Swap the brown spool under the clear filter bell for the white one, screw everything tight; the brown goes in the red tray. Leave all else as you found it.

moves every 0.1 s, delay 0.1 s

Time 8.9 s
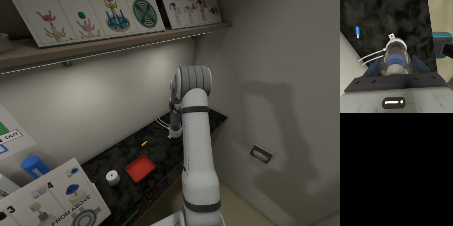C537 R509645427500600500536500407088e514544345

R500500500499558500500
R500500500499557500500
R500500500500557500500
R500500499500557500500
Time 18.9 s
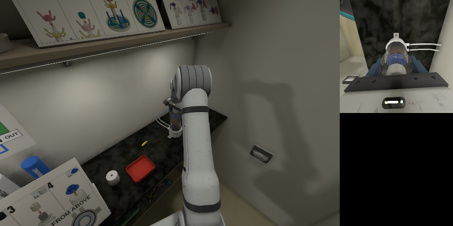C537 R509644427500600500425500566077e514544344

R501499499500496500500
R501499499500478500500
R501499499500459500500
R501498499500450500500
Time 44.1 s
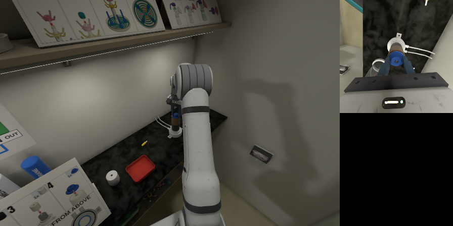C537 R509640427500600500416500554036e514542343

R500500500500558500500
R500500500500557500500
R500500499500557500500
R500499500500557500500
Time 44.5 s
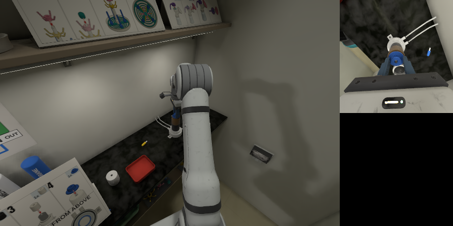C537 R509640427500600500484500599036e514542343

R500499500500557500500
R500500500500557500500
R501500500500557500500
R500500500500557500500
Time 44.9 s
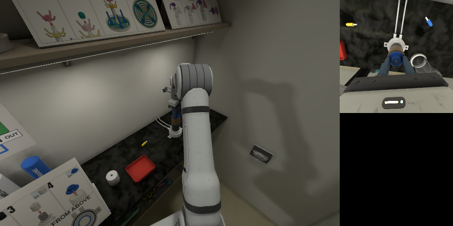C537 R509640427500600500562500578036e514542343

R500500499500554500500
R500500499500534500500
R500499500500513500500
hold
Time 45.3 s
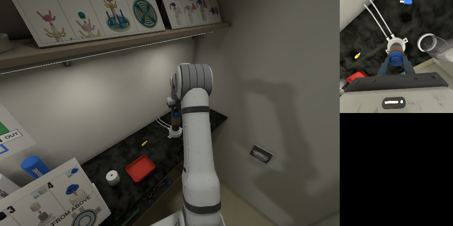C537 R509640427500600500596500528036e514542343

R500500500500500500482
hold
hold
hold
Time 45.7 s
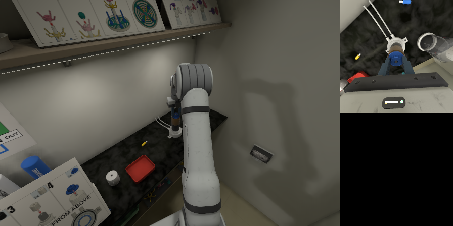C537 R509640427500600500596500527029e514542343

hold
hold
hold
hold
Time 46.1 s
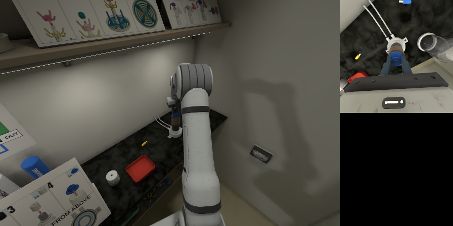C537 R509640427500600500596500527026e514542343

hold
hold
R501500500
hold
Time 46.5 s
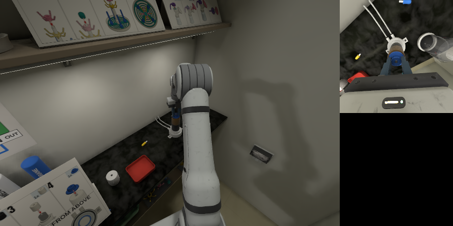C537 R509640427500600500596500527026e514542343

hold
R501500500500477500500
R501500500500454500500
R501500500500443500500
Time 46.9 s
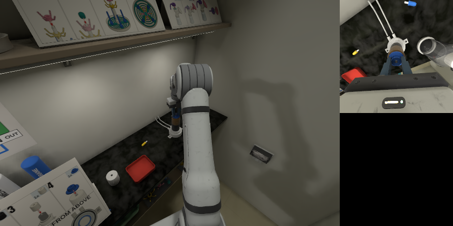C537 R509640427500600500588500547026e514542343

R501500500500442500500
R501500500500442500500
R501500500500442500500
R501500500500442500500
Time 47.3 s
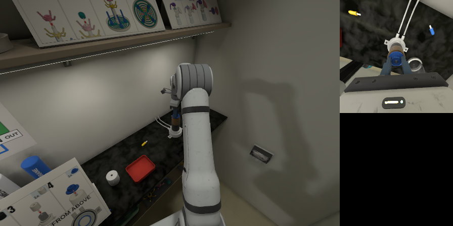C537 R509640427500600500524500597026e514542343

R501500500500442500500
R501500500500442500500
R501500500500442500500
R501500500500443500500
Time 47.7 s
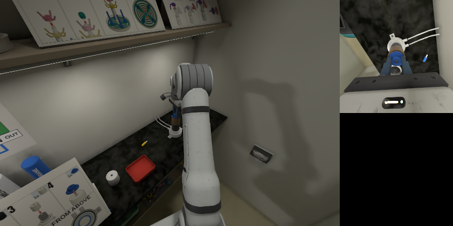C537 R509640427500600500444500583026e514542343

R501500500500443500500
R501500500500442500500
R501500500501442500500
R501500500501442500500
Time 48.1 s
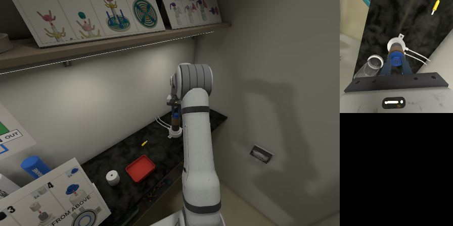C537 R509640427500600500401500514026e514542343

R501500500500443500500
R501500500500443500500
R501500500500443500500
R501500500500443500500
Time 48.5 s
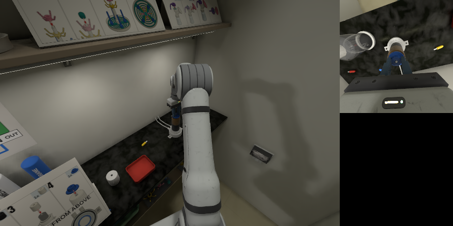C537 R509640427500600500423500436026e514542343

R501500500500442500500
R501500500500442500500
R501500500501443500500
R501500500501443500500
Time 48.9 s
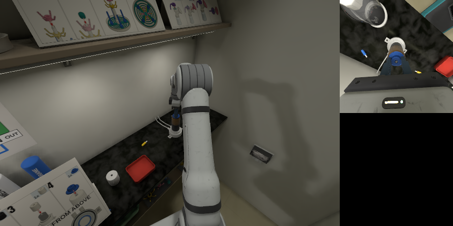C537 R509639427500600500506500400026e514542343

R501500500500443500500
R501500500500443500500
R501500500501443500500
R501500500501442500500
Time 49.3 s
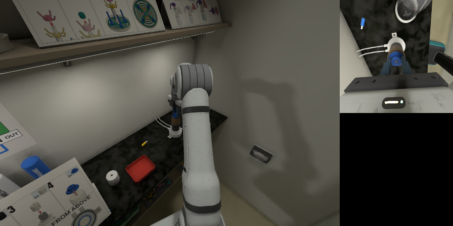C537 R509639427500600499571500429026e514542343

R501500500501446500510
R501500500500466500500
R501500500500490500500
R500500500500519500500
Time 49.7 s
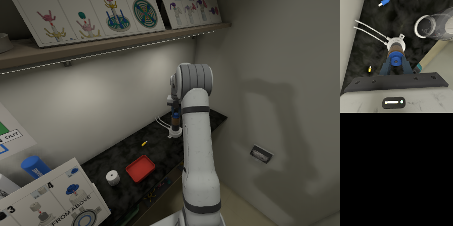C537 R510640427500600499598500482036e514542343

R499499500500542500500
R500499500500553500500
R500500500500554500500
R500500500500554500500
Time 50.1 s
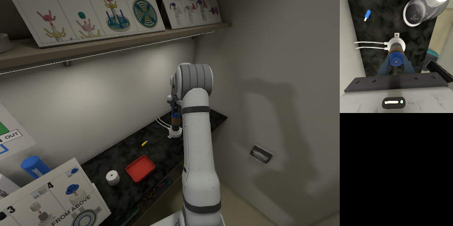C537 R510639427500600500572500431036e514542343

R500500500500554500500
R500500500500555500500
R500500499500555500500
R500499499499554500500
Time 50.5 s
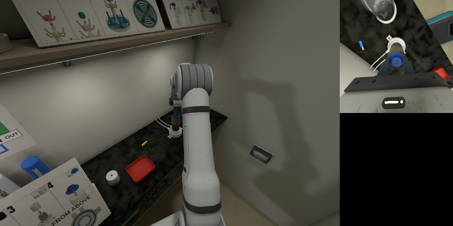C537 R509640427500600500501500400036e514542343

R500499500499554500500
R500500500500554500500
R500500500500554500500
R500500500500554500500
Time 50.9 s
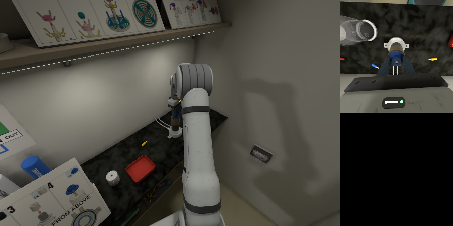C537 R509640427500600500430500429036e514542343

R500500500499554500500
R500500500499554500500
R500499500500555500500
R500500500500555500500
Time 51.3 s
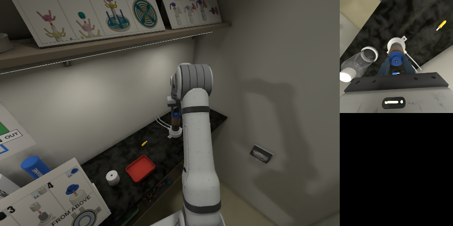C537 R509639427500600499400500500036e514542343

R500500500500554500500
R500500500500554500500
R500499500500554500500
R500499499500554500500
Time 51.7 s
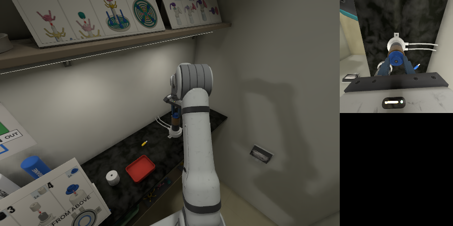C537 R509640427500600500430500571036e514542343

R500500500500554500500
R500500500500554500500
R500500500500555500500
R501500499500555500500
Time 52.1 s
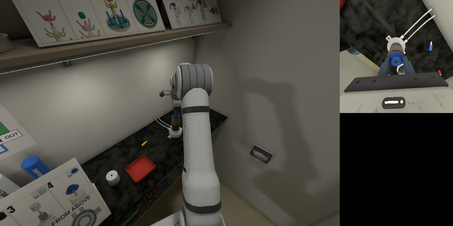C537 R509639427500600500501500600036e514542343

R500500499500551500500
R500499500500532500500
R500499500500512500500
hold
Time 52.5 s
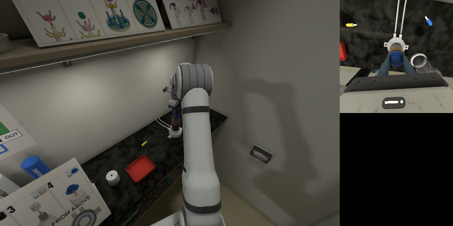C537 R509639427500600500556500583036e514542343

R500500500500500500482
R500500500
hold
hold
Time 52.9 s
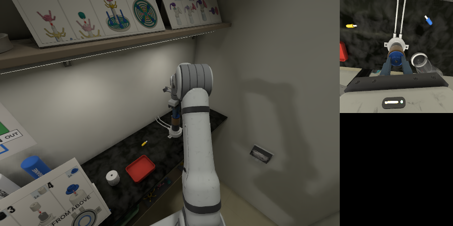C537 R509639427500600500557500583027e514542343

hold
hold
R501500500500478500500
R501500500500456500500
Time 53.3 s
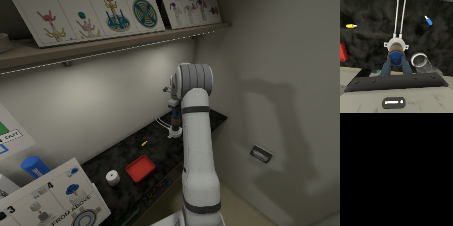C537 R509639427500600500554500584027e514542343

R501499500500446500500
R501499500500445500500
R500499500500446500500
R500499500500446500500
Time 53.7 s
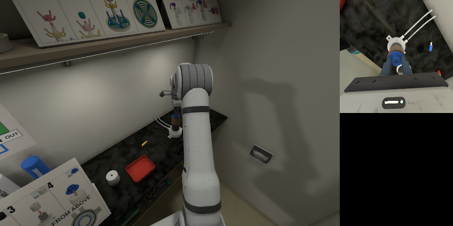C537 R510639427500600500480500598027e514542343

R501499500500446500500
R501499500500446500500
R501498500500445500500
R501498500500445500500
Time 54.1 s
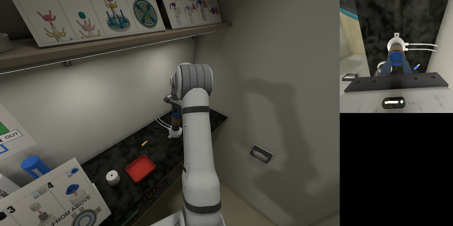C537 R510639427500600500416500555027e514542343

R501498500500446500500
R501498500500446500500
R501498500500446500500
R501498500500446501500
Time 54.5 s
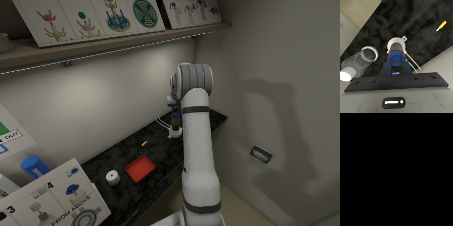C537 R509639427500600499402500479027e514542343

R501497500500445501500
R501497500501445500500
R501497500501446500500
R501497500501446500500
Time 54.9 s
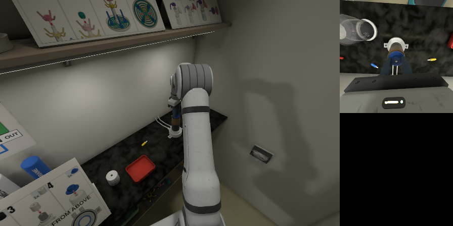C537 R509639427500600500447500415027e514542343

R501497500501446500500
R501497500501446500500
R501497500501445500500
R501496500501445500500
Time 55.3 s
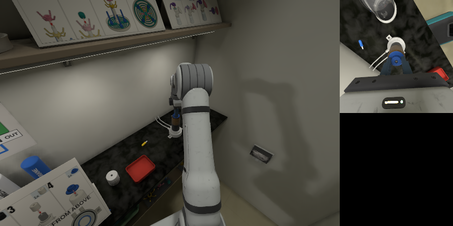C537 R509639427500600500522500403027e514542343

R501496500501446500500
R501496500501446500500
R501496500501445500500
R501496500501449500500
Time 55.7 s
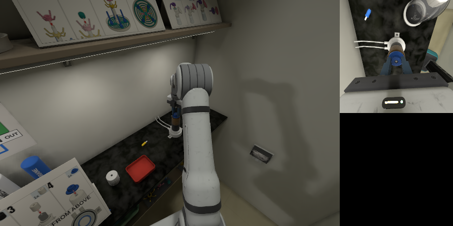C537 R509639427500600500585500448027e514542343

R500499500500468500500
R500500500500488500500
R500500500500498500500
hold
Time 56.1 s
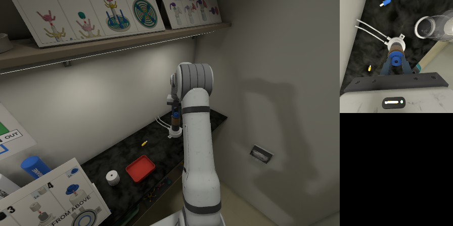C537 R509638427500600500599500484027e514542342

R500499500
R500494500
R500486499
R500481496
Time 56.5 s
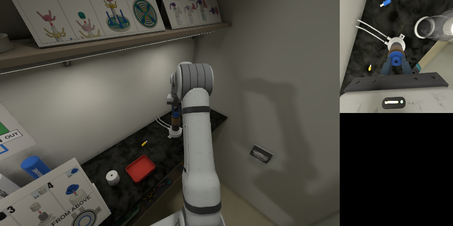C537 R509636427500600500599500484027e514542342

R500482490
R500495479500504500500
R500510468500508500500
R499524462500509500500
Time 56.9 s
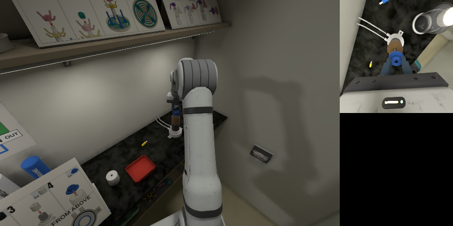C537 R509632421500600500598500480027e514537337

R499532461499509500500
R499538462499510500500
R499542465500510500500
R499544469500509500500
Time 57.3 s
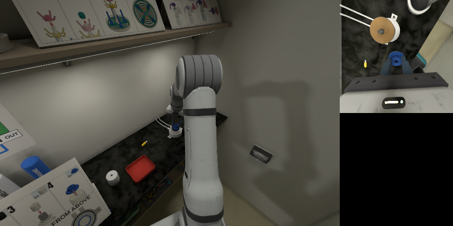C537 R509647405500600500594500466027e514533331

R499546474500509500500
R500548480500510500500
R500548485500510500500
R500539491500509500500
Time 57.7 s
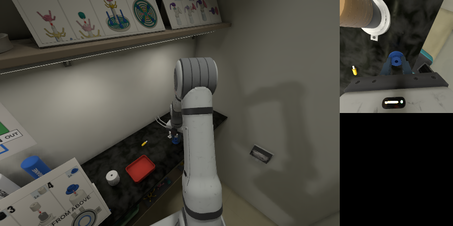C537 R508667395500600500589500454027e513536334

R500528496500509500500
R500517499
R500511500500502500513
hold
